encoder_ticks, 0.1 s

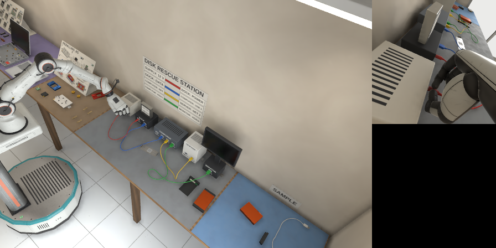R joints 10 49 87 134 -47 -41, 737 -232 32, 20 1 -98, 4 -100 0, 0, tips 26 53 155, 26 78 156, 9 64 88, -14 62 79, -32 60 71. Torso joints 563. Base. Camera -64 -1500 1550, 53 43 -73, 71 -70 11
2158,2608,3036,3573,1511,1584,0,26,53,155,26,78,156,9,64,88,-14,62,79,-32,60,71,563,0,0,2048

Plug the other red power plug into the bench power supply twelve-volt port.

2158,2611,3030,3579,1508,1579,0,29,74,142,30,60,145,9,64,87,-15,62,78,-31,60,71,563,0,0,2048
